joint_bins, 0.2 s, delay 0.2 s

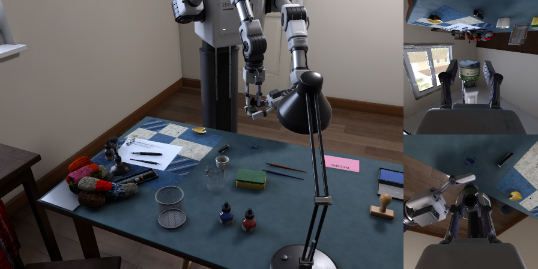R joints 124 -12 85 12 -39 -164, 613 -155 177, -1 1 -100, -25 -97 0, 24. L joints 92 -20 57 97 -69 -144, 615 -160 131, -3 -97 -24, 100 -3 0, 56. Torso joints 679. Camera 1701 -728 734, -82 27 -50, 34 94 -4

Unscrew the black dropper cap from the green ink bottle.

129 127 129 127 129 204 0 130 130 131 127 126 126 213 128
